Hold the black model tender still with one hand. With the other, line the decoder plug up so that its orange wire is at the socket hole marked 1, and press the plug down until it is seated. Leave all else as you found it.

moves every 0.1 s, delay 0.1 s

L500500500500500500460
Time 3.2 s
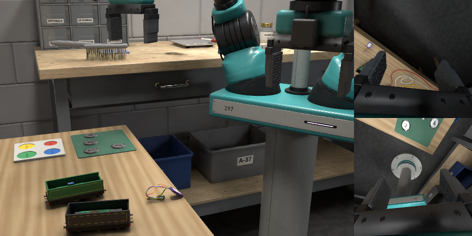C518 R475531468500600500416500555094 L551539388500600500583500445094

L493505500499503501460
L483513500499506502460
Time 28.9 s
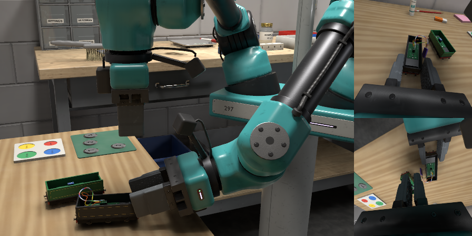C518 R484557389500600499515499401008 L484579374405526485485500599034

R504491510 L496501493
R503494507 L498502497
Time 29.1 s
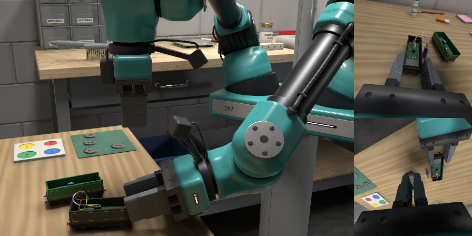C518 R485555392500600499514499401008 L483579372405526485485500599034

R502497504
hold
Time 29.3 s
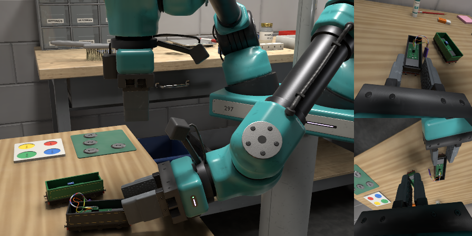C518 R486553393500600499515499401008 L482579371405526485484500599034

hold
hold
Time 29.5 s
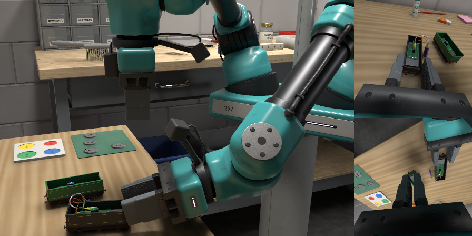C518 R486553394500600499515499401008 L482579371405526485484500599034

L500500500500500500518
hold
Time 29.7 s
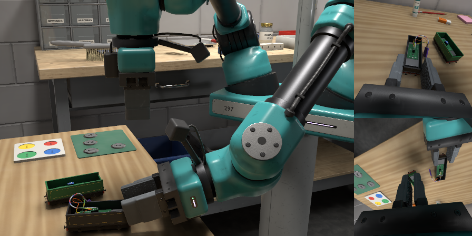C518 R486553394500600500515500401008 L482579371405526485484500599034

hold
hold
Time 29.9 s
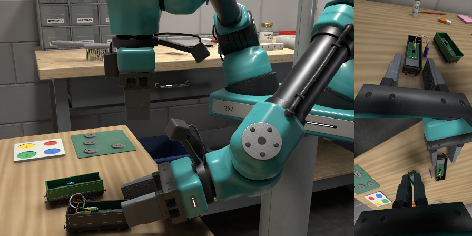C518 R486553394500600500515500401008 L482579371405526485484500599043

hold
hold
L502499500
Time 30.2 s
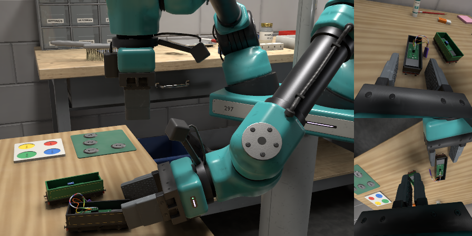C518 R486553394500600500515500401008 L482579371405526485484500599052

L506497501
L512494502
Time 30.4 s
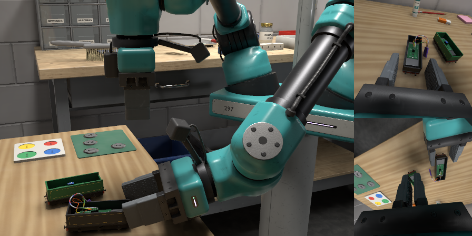C518 R486553394500600500515500401008 L483579371405526485484500599052

L519489502
L525482502
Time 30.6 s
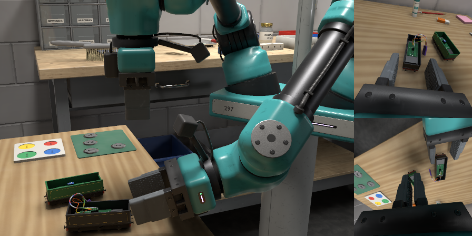C518 R486553394500600500515500401008 L485578372405526485484500599052

L530475503
L528474504
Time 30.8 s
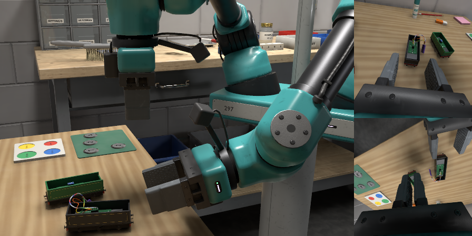C518 R486553394500600500515500401008 L492573373405526484484500599052

L522478504
L515485502
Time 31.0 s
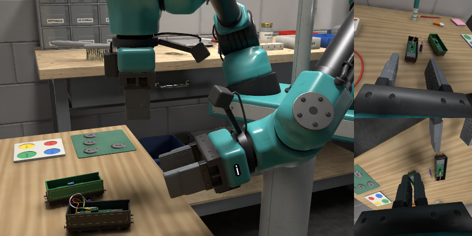C518 R486553394500600500515500401008 L498567374405526484484500599052

hold
L501499500
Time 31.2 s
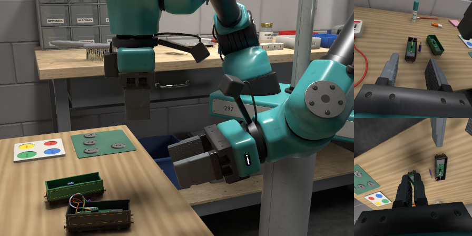C518 R486553394500600500514500401008 L500565374405526484484500599052

hold
hold
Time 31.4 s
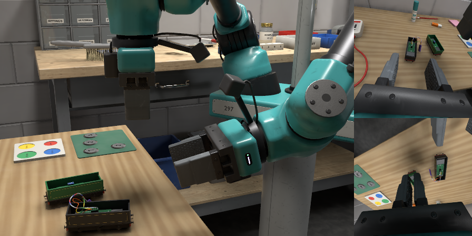C518 R486553394500600500514500401008 L501564374405526485484500599052

hold
hold
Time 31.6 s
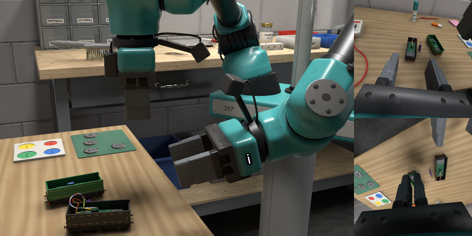C518 R486553394500600500515500401008 L501564374405526485484500599052

hold
hold
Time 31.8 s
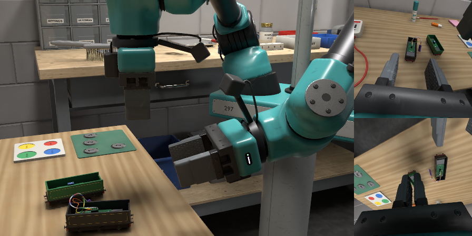C518 R486553394500600500515500401008 L501564374405526485484500599052

hold
hold
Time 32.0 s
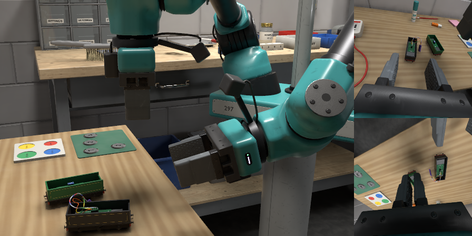C518 R486553394500600500515500401008 L501564374405526485484500599052

done
